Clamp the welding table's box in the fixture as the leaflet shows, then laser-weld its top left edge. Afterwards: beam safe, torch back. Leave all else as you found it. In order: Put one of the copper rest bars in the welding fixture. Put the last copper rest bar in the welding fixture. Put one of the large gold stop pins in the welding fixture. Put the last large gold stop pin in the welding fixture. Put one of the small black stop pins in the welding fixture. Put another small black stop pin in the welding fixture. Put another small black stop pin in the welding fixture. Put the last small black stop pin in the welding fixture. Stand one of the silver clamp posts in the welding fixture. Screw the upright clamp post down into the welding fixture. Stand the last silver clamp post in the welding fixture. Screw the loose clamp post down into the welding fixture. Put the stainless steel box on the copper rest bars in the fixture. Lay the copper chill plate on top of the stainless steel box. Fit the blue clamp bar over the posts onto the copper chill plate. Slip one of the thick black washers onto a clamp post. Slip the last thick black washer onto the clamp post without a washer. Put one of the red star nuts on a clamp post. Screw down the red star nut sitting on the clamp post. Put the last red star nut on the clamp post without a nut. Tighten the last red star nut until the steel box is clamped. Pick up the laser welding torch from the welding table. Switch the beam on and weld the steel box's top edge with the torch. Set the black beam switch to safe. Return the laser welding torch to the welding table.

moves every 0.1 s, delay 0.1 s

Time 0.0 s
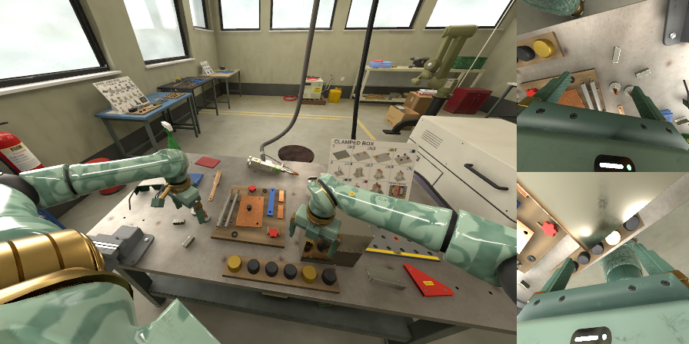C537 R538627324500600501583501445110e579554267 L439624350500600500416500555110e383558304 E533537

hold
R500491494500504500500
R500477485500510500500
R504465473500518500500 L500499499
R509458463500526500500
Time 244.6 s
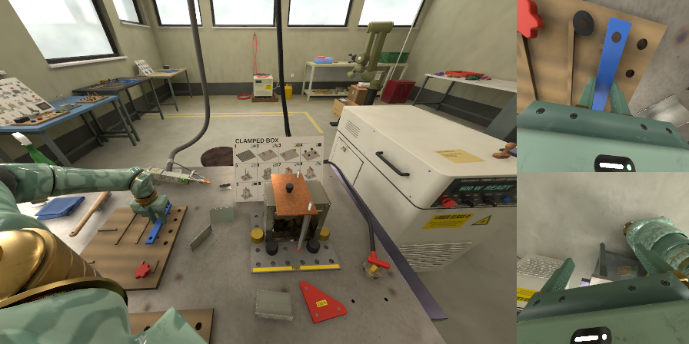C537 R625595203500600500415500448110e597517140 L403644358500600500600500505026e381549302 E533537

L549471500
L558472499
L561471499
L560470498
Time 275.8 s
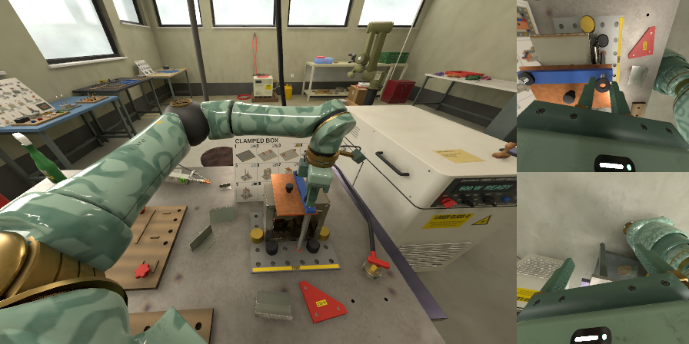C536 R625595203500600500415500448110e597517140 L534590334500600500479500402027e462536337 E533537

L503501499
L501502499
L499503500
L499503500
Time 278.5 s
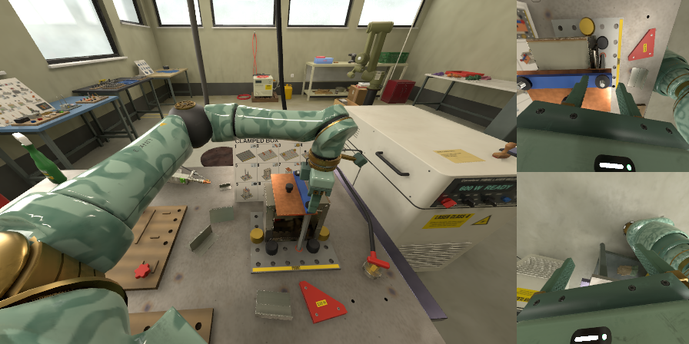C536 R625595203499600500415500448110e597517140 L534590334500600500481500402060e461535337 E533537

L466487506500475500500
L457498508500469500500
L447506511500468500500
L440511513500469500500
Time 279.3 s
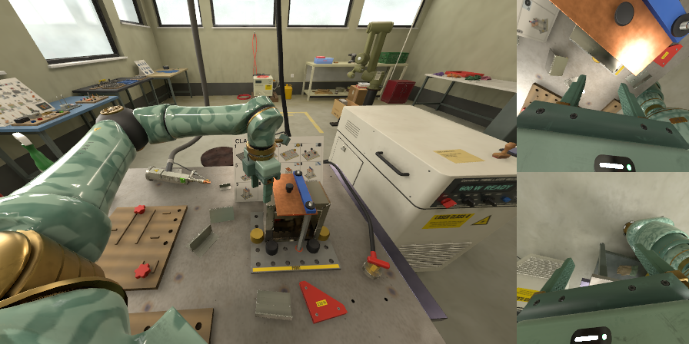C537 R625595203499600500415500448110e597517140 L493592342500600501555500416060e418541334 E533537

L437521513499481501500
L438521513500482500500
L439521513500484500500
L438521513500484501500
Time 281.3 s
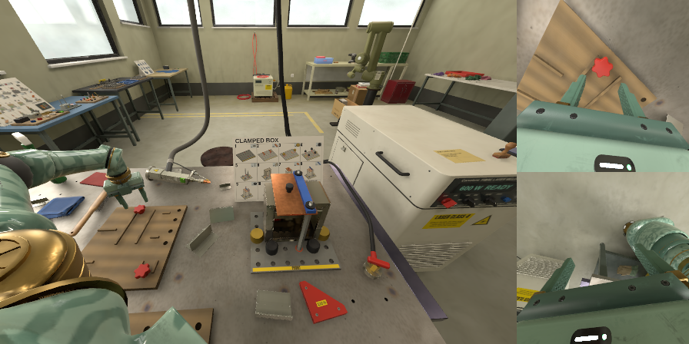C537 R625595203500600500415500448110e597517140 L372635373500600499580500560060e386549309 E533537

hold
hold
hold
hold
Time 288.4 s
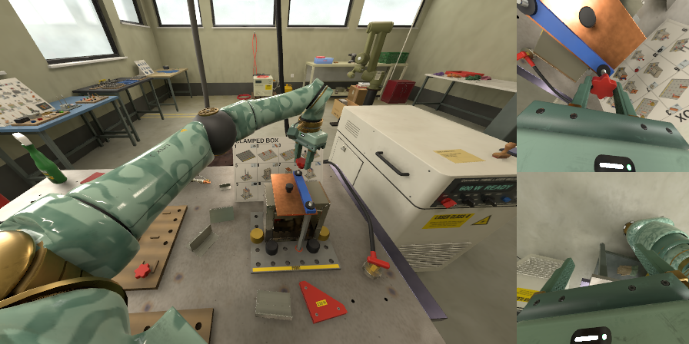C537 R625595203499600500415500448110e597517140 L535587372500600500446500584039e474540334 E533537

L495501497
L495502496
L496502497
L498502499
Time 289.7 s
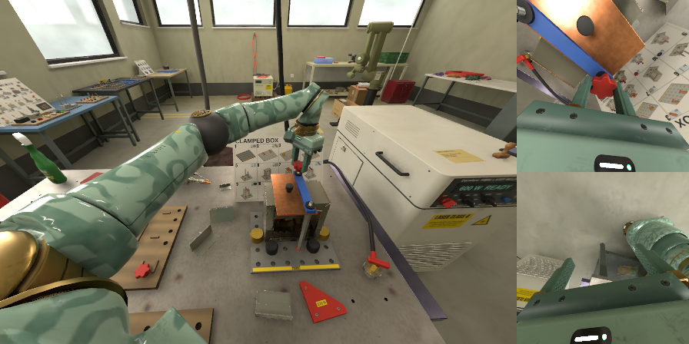C536 R625595203499600500415500448110e597517140 L533589371500600500446500584039e471541335 E533537

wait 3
L499502499
L498502498
L497503498
hold
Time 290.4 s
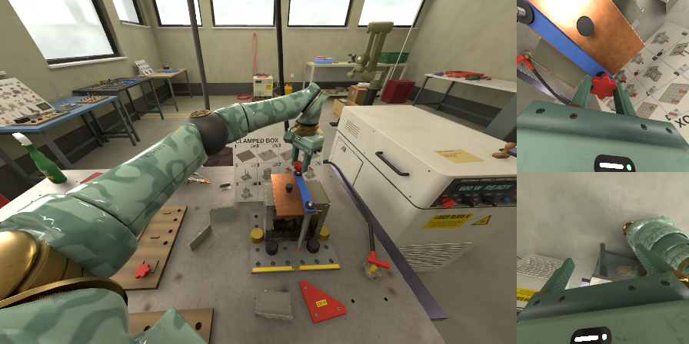C536 R625595203500600500415500448110e597517140 L533589371500600501446500584039e470541336 E533537

L499502500
L500503500
L501503501
hold
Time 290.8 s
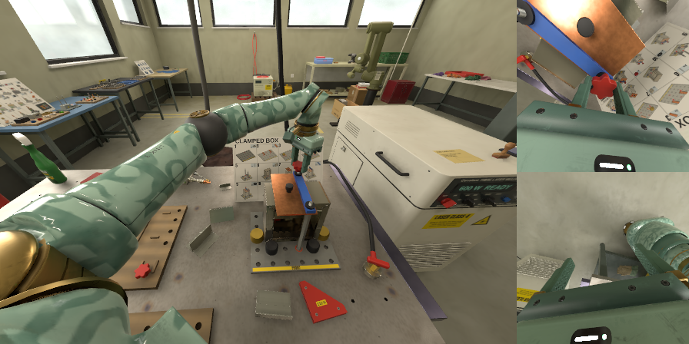C536 R625595203500600500415500448110e597517140 L533589371500600500446500584039e471541335 E533537

L502502502
hold
L502503502
L501501501
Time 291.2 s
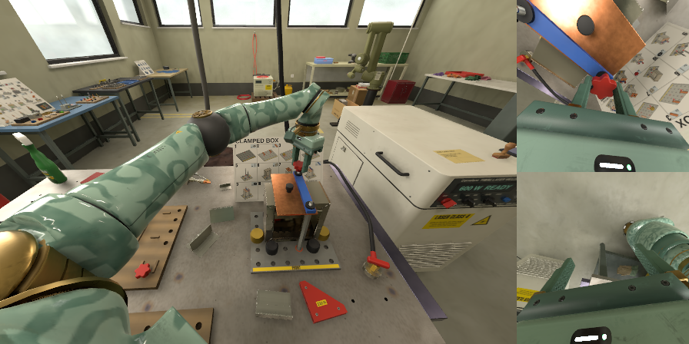C537 R625595203499600500415500448110e597517140 L534589371500600500446500584039e472541335 E533537

L500500501
L499501500
L499501500
L499502500
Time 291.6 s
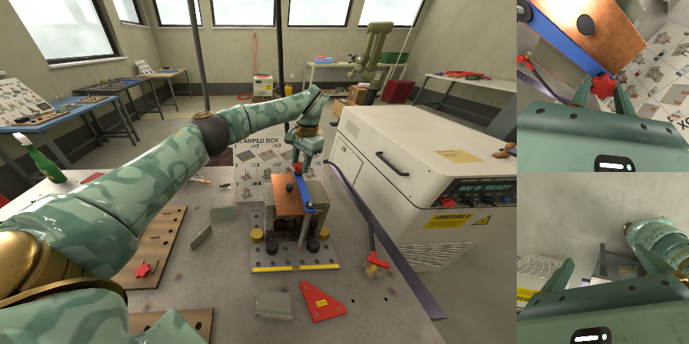C536 R625595203500600500415500448110e597517140 L534590371500600500446500584039e472542335 E533537

hold
hold
L499502500500508500500
L499501500500528500500
L499501500500546500500
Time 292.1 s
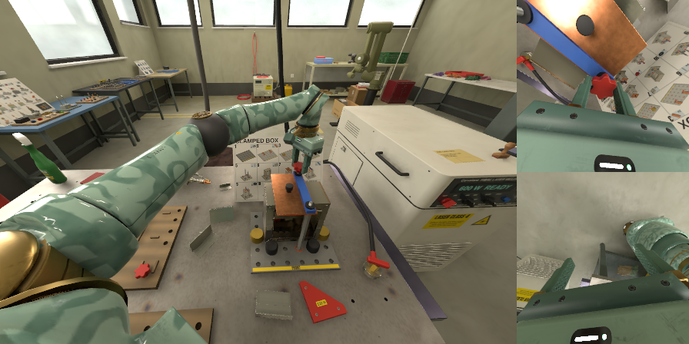C536 R625595203500600500415500448110e597517140 L534590371500600500454500589039e471541335 E533537

L499501500500553500500
L499501501500553500500
L499501501500554500500
L499501501500554500500
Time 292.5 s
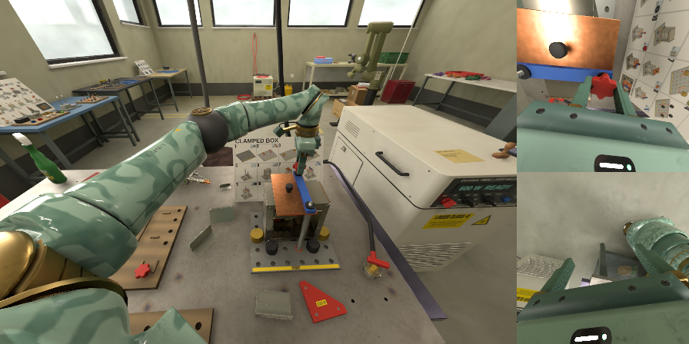C536 R625595203499600500415500448110e597517140 L534590371500600500527500596039e471539335 E533537

L498501501500554500500
L498502501500553500500
L499502502500553500500
L499501502500553501500
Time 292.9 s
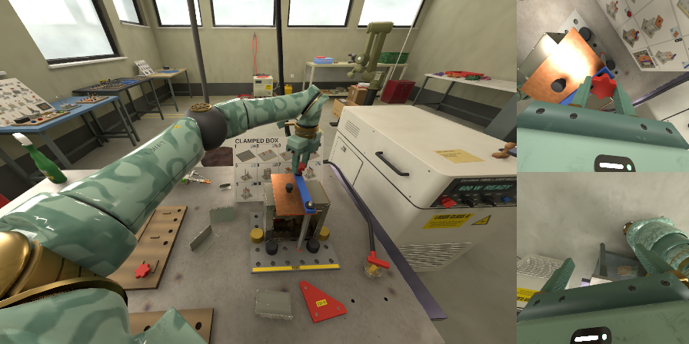C536 R625595203500600500415500448110e597517140 L534590371500600500588500548039e471537335 E533537

L499501502500554501500
L499502502500554500500
L499502502500553501500
L499501502500553501500
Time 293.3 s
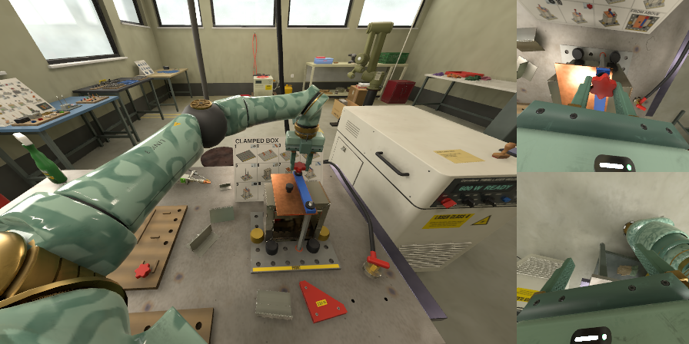C536 R625595203500600500415500448110e597517140 L534590371501600500596499473039e471535335 E533537

L500501502500553501500
L500502502500553501500
L500501502500554501500
L500501502500554501500
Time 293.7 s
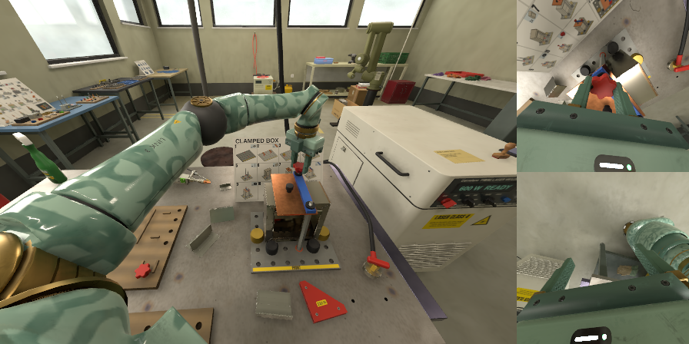C536 R625595203500600500415500448110e597517141 L534590371501600500550499413039e471534335 E533537

L500501502500554501500
L500501501500554501500
L501502501500554501500
L501502501500554501500
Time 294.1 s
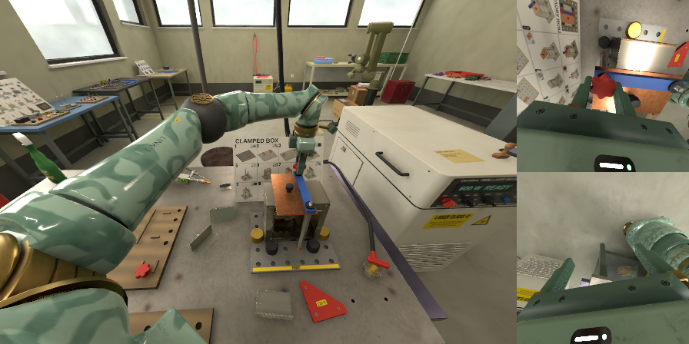C536 R625595203500600500415500448110e597517140 L534590371500600499474500403039e472533334 E533537

L501501501500554500500
L500501501500554500500
L500501500501554500500
L500501500501554500500
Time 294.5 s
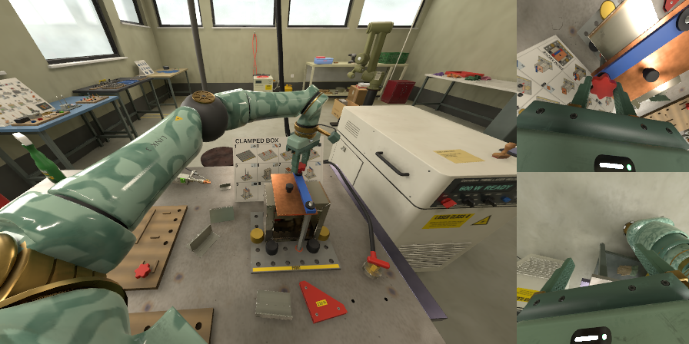C536 R625595203500600500415500448110e597517140 L534590371500600499413500450039e472532334 E533537

L500501500500554500500
L500501500500545500500
L500501500500526500500
hold
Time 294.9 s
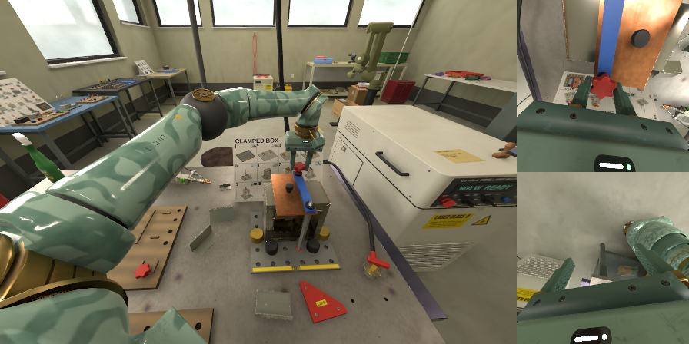C536 R625595203500600500415500448110e597517140 L534590371500600500401500517039e472531334 E533537

hold
L500501500500505500500
L500501500500510500500
L500501500500509500500
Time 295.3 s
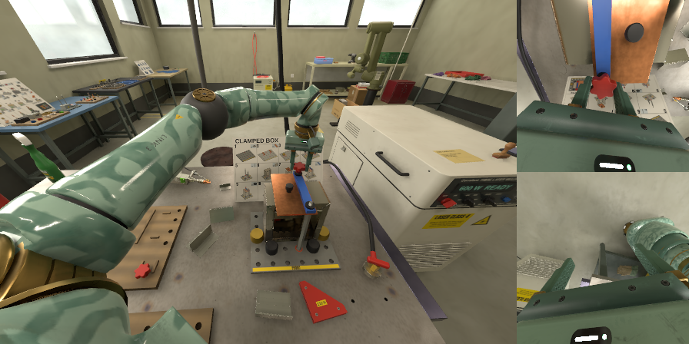C536 R625595203500600500415500448110e597517140 L534590371500600499403500524039e472531334 E533537

L499501500501504500525
L499501500501495500500
L500501500500484500500
L500499500500469500500
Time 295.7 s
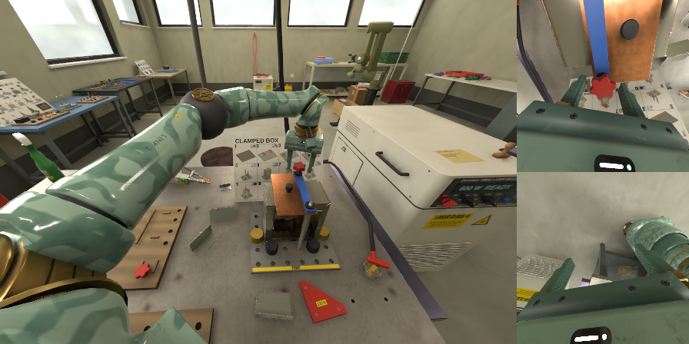C537 R625595203499600500415500448110e597517140 L534591371500600500403500524064e472531334 E533537

L500499500500458500500
L499499500500453500500
L499500499500452500500
L499500499501452500500
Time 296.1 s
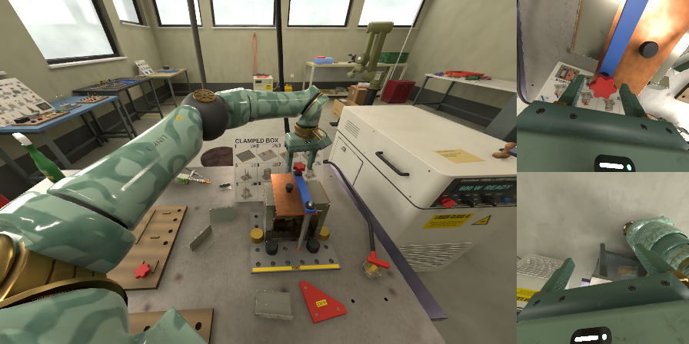C537 R625595203500600500415500448110e597517140 L534591371500600500407500464064e472531334 E533537

L500500500501452500500
L500499500500452499500
L500500500500452499500
L499500500500451500500
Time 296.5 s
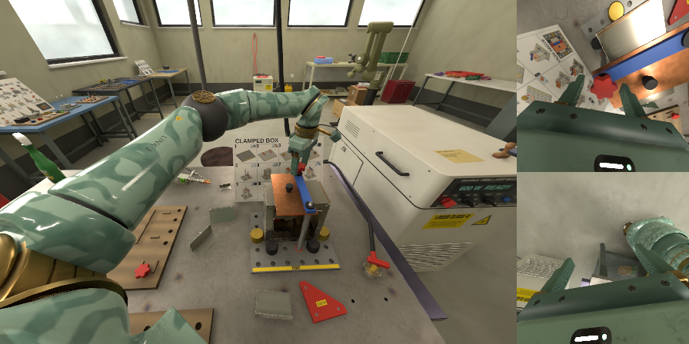C536 R625595203500600500415500448110e597517140 L534591371500600500452500412064e472532334 E533537

L499500500500453500500
L500499499501462500500
L500499499501473500466
L500499500500484500500
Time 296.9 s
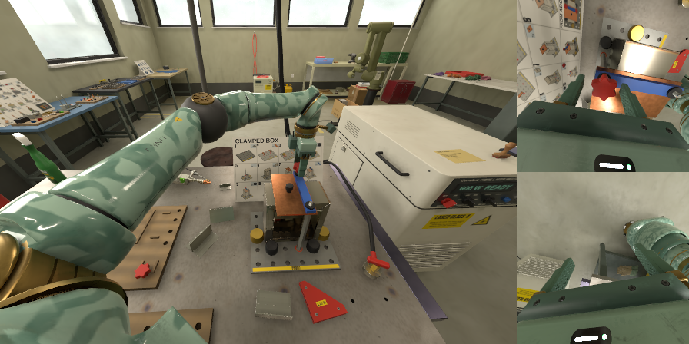C537 R625595203500600500415500448110e597517140 L534591371500600500511500401064e472533334 E533537

L500500500500495500500
L499500501500517500500
L499500501500537500500
L500500501500546500500
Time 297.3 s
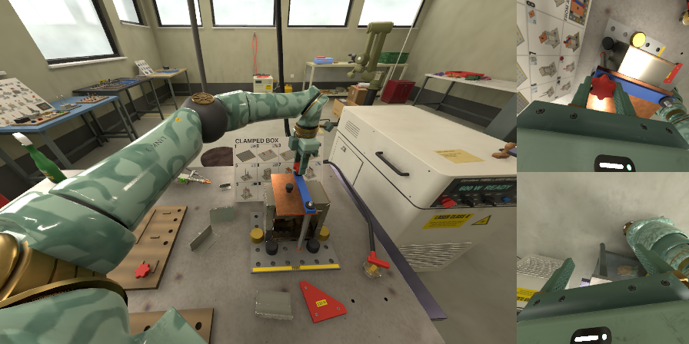C536 R625595203500600500415500448110e597517140 L534591371500600500504500400039e471532334 E533537

L500500501500548500500
L500500501500548500500
L499500501500548500500
L499500501500549500500
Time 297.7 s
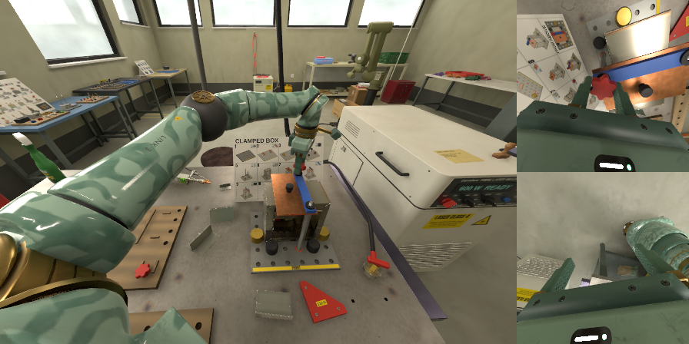C536 R625595203500600500415500448110e597517140 L534591371500600500440500420039e472532334 E533537

L499500501500548501500
L499500501500548501500
L499500501500548501500
L499500501500548501500
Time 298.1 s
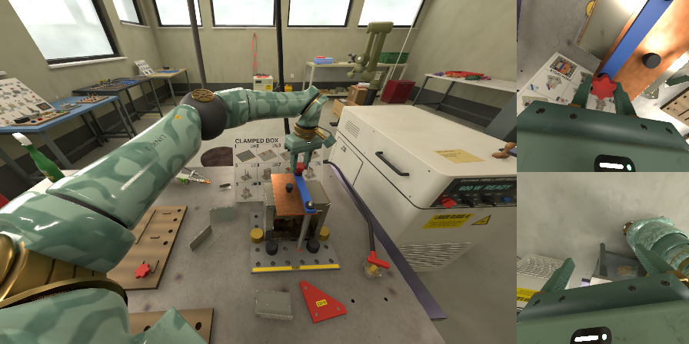C536 R625595203500600500415500448110e597517140 L534591371501600500402501478039e472531334 E533537

L499500501500545501500
L499500501500530501500
L499500501500512501525
L499500501500496501500
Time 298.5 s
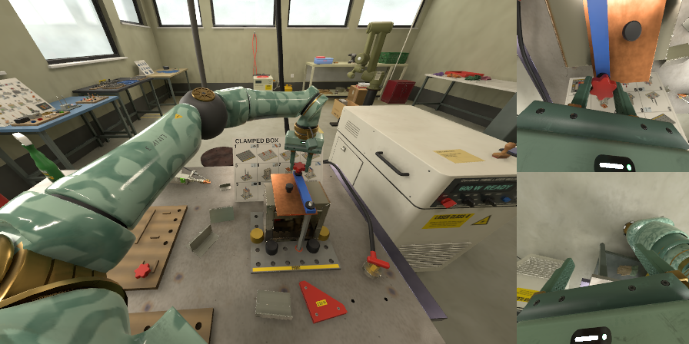C536 R625595203500600500415500448110e597517140 L534591371501600500405501530039e472531334 E533537

L499500500500483501500
L500500499500466500500
L500499499500453500500
L499499500500446500500
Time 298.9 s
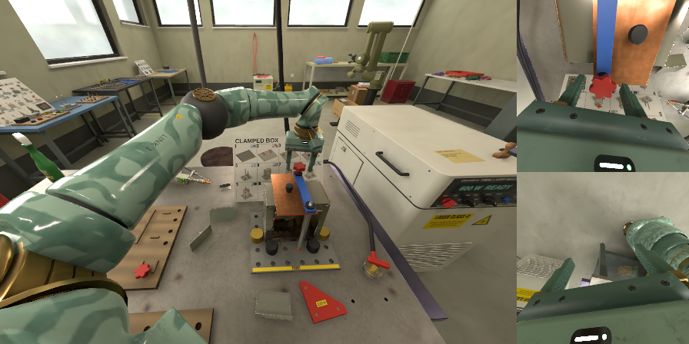C536 R625595203500600500415500448110e597517140 L534591371500600500400500496064e472531334 E533537

L499500500501444500500
L500500499501444500500
L500499499500444500500
L500499500500445499500
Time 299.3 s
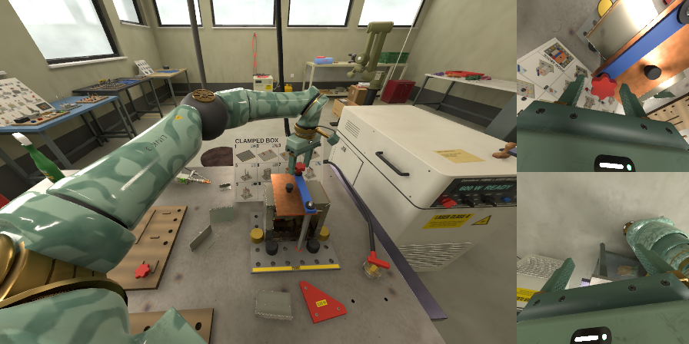C537 R625595203500600500415500448110e597517140 L534591371500600500435500424064e472531334 E533537

L499500500500444500500
L499500500500444500500e498505501
L500500499501444500500
L500500500501444500500
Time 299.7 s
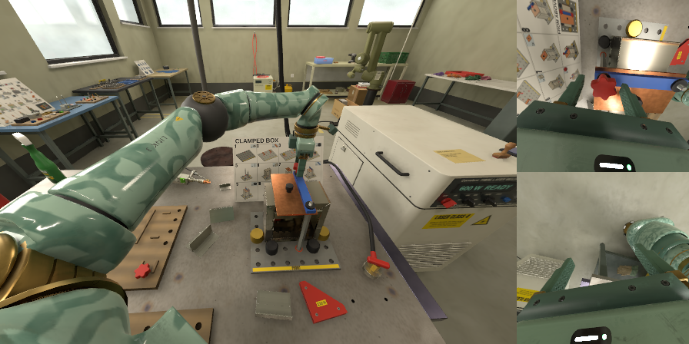C536 R625595203500600500415500448110e597517140 L533591372500600500510500401064e472533334 E533537

L500499500500448500500
L500499499500467500500
L500500499
hold
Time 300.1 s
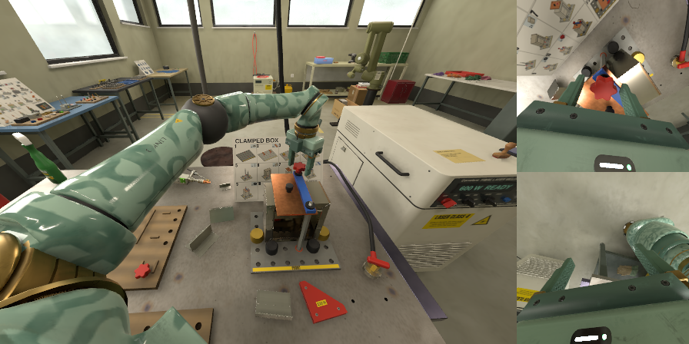C537 R625595203500600500415500448110e597517140 L534591371500600500565500424064e472534334 E533537

hold
L499499500500477500500
L499499500500454500500
L500500500501445500500
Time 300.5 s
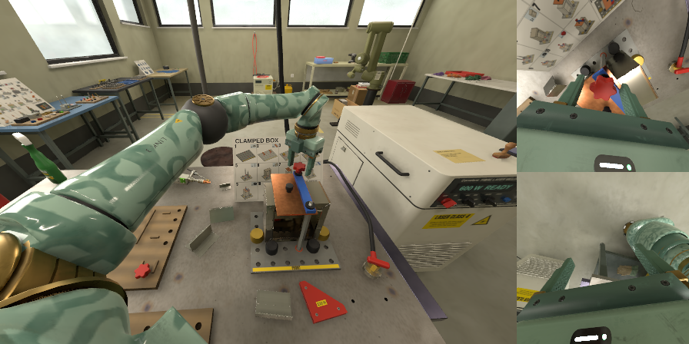C536 R625595203500600500415500448110e597517140 L533591371500600500580500440064e472534334 E533537

L500500499501445500500
L500499499500445499500
L499499500500443499500
L499500500500444500500
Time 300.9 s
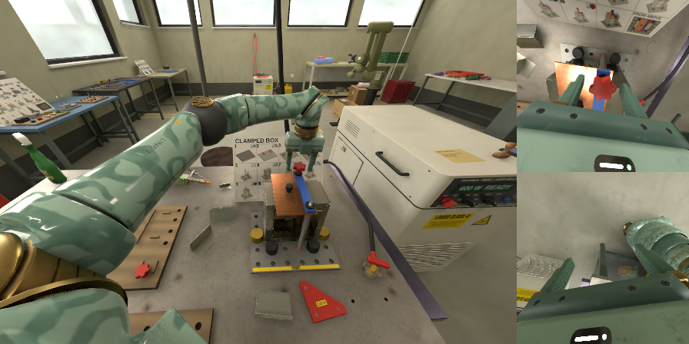C536 R625595203500600500415500448110e597517140 L534591371500600500599500517064e471535335 E533537

L500500500500444500500
L500500499500444500500
L500499499500444500500
L499499500500444500500e500507501
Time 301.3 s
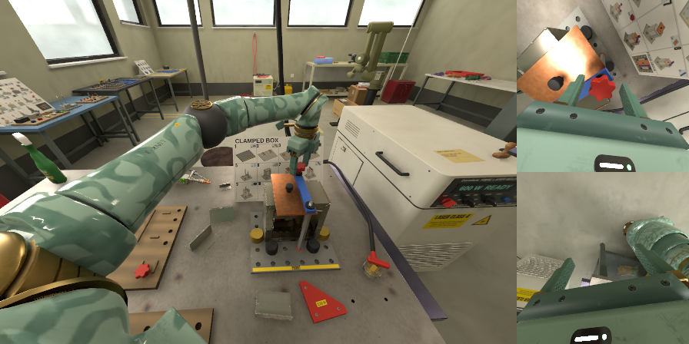C536 R625595203499600500415500448110e597517140 L533591371500600500555500584064e471537335 E533537

L500499500500446500500
L499500500500457500500
L500500499500471500466
L499500499500484500500
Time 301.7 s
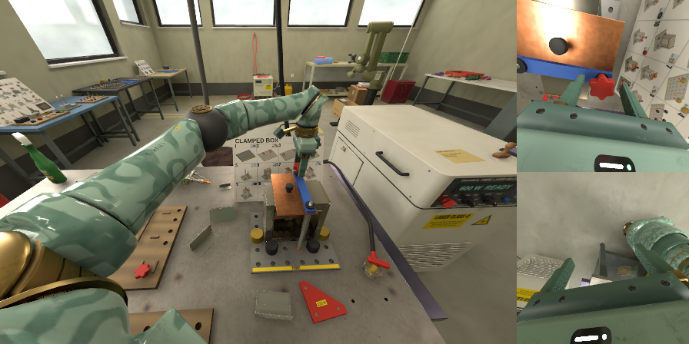C537 R625595203499600500415500448110e597517140 L533591371500600500489500599063e471539335 E533537

L500500500500496500500
L500500501500519500500
L499500501500542500500
L499500501500554500500
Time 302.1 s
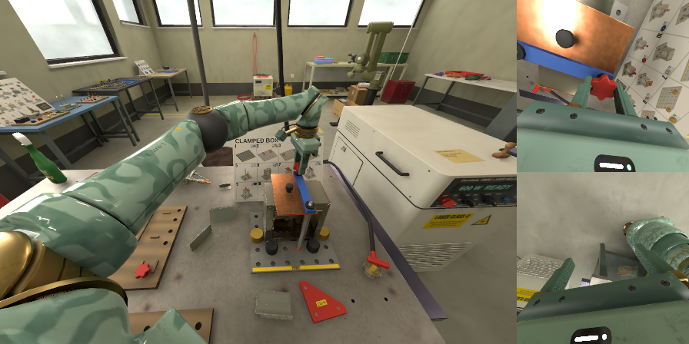C536 R625595203500600500415500448110e597517140 L534591371500600500498500600040e471538335 E533537

L499500501500556500500
L500500501500556500500
L500500501500555500500
L499500501500556500500
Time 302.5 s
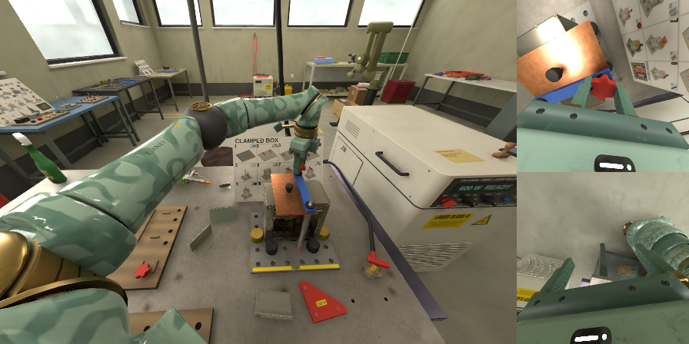C536 R625595203500600500415500448110e597517140 L534591371500600500571500571040e471537335 E533537

L499500501500556500500
L499500501500556500500
L499500501500555500500
L499500501500556500500
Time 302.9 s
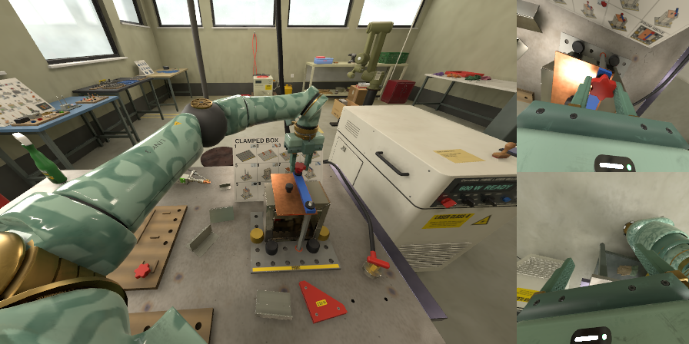C536 R625595203499600500415500448110e597517140 L533591371500600500600500498040e471535335 E533537

L500500501500555500500
L500500501500556501500
L499500501500555500500
L499500501500555500500
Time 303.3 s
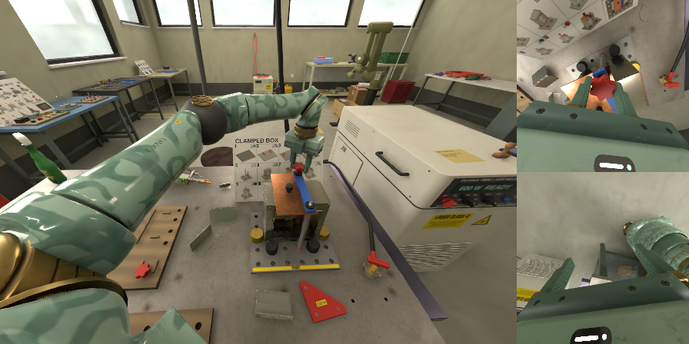C536 R625595203500600500415500448110e597517140 L534591371500600500568500426040e471534335 E533537

L499500501500556500500
L499500501500556500500
L500500501500556500500
L500500501500555500500
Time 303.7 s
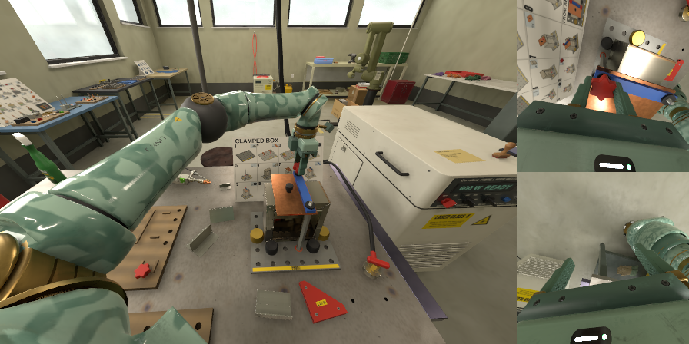C536 R625595203500600500415500448110e597517140 L533591371500600500493500400040e472532334 E533537

L499500501500555500500
L499500501500556500500
L499500501500555500500
L499500501500556501500
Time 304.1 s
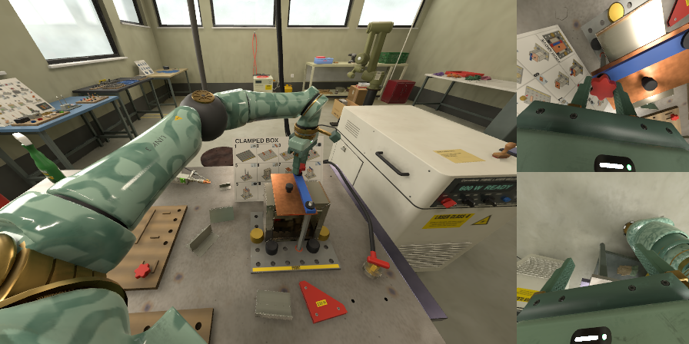C536 R625595203499600500415500448110e597517140 L534591371500600500424500435040e471531334 E533537

L499500501500556501500
L499500501500556500500
L499500501500552501500
L499500501500534501500
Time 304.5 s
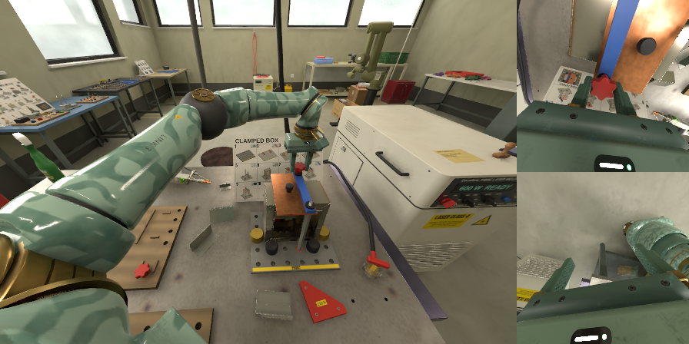C536 R625595203500600500415500448110e597517140 L534591371501600500401501510040e472531334 E533537

L499499501500514501525
L499499501500496501500
L500500500500487500500
L500500499500489500500
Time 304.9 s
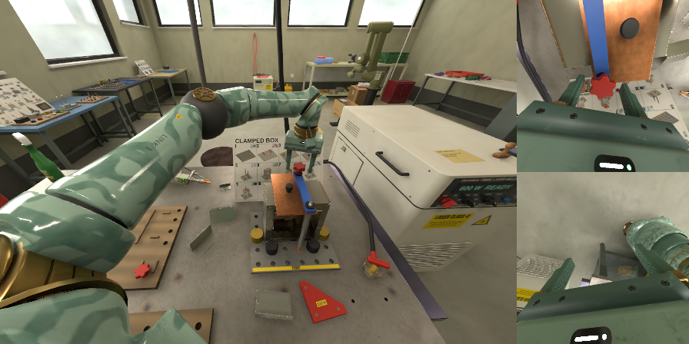C537 R625595203500600500415500448110e597517140 L533591372500600500403500524065e472531333 E533537

hold
hold
hold
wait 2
L500499500501477500500
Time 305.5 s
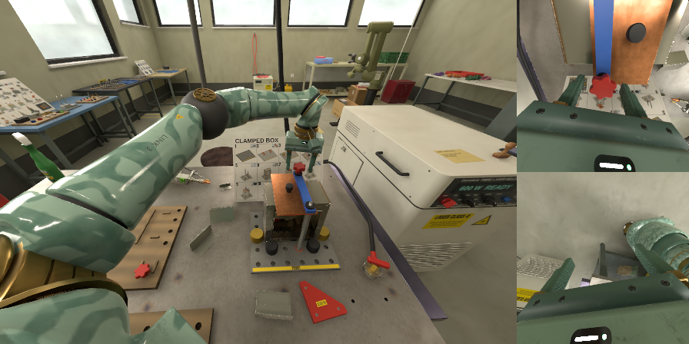C537 R625595203500600500415500448110e597517140 L534591371500600500402500518065e472531334 E533537

L500499500501455500500
L499500499500445500500
L499500499500444500500
L499500500500444500500
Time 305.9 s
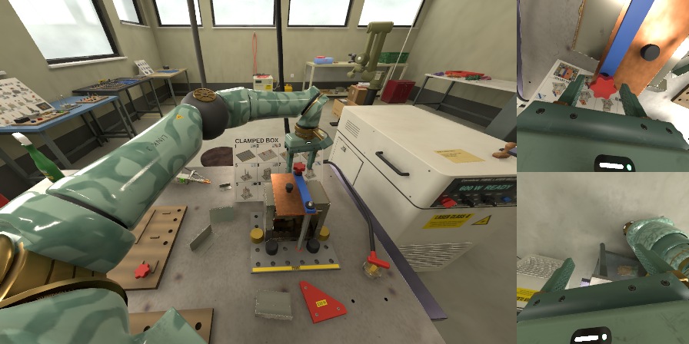C536 R625595203500600500415500448110e597517140 L533591371500600500410499457065e472531334 E533537

L500500500501444499500
L500500500501444499500
L499499500500444500500
L499499500500444500500
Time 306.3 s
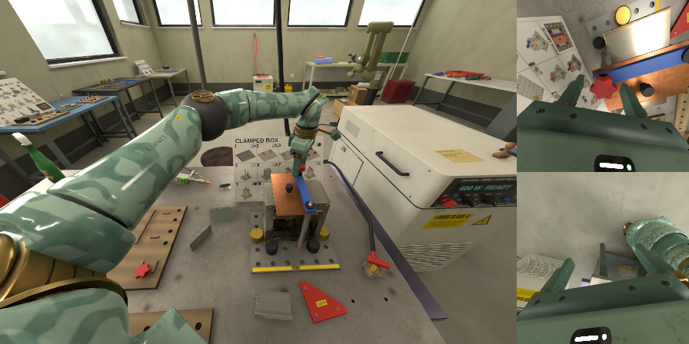C536 R625595203500600500415500448110e597517140 L534591371500600500470500405065e472532334 E533537

L500500499500444500500e499506501
L500500499501444500500
L500500500501444500500
L500500500500445500500
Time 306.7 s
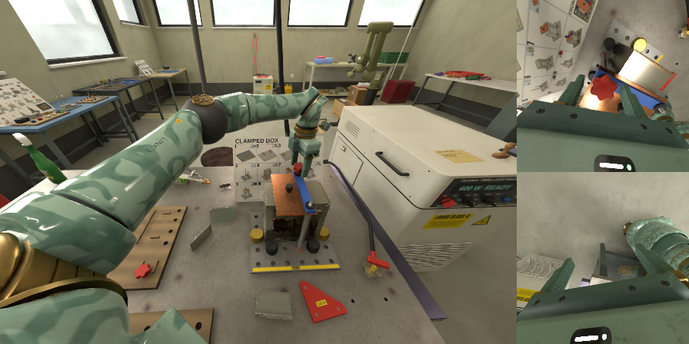C536 R625595203499600500415500448110e597517140 L534591371500600500549500413065e472534334 E533537

L500499500500444500500
L500499499501445500500
L499499499501445500500
L499500499500444499500
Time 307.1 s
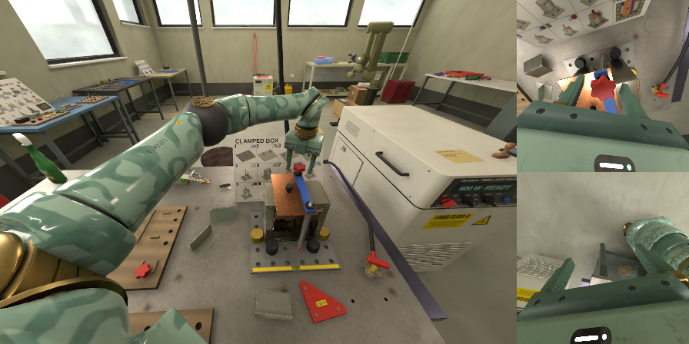C537 R625595203499600500415500448110e597517140 L534591371500600500597500476065e471535335 E533537

L500500500500444499500
L500500500500445500500
L500499500500444500500
L500499499500443500500
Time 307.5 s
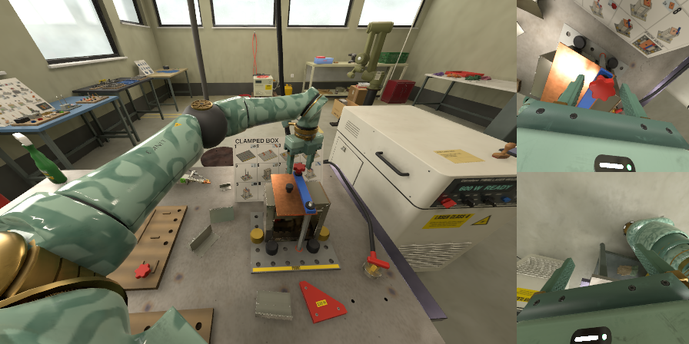C537 R625595203500600500415500448110e597517140 L534591372500600500584500555065e471537335 E533537

L499500500500444500500
L499500500500445500500
L499500500500447500500
L500499499500458500500
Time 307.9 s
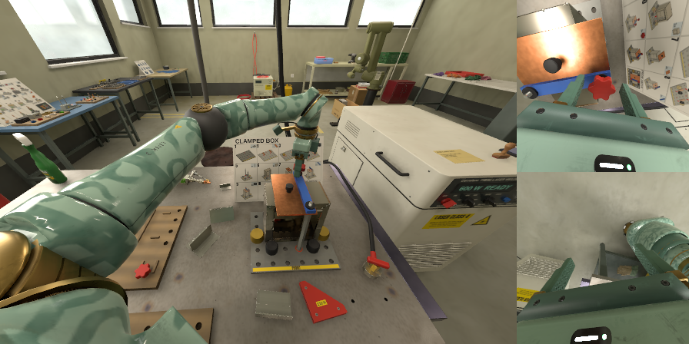C537 R625595203500600500415500448110e597517140 L534591372500600500517500599065e471538335 E533537

L500499500500471500466
L500500500500483500500
L499500499500496500500
L499500501500520500500
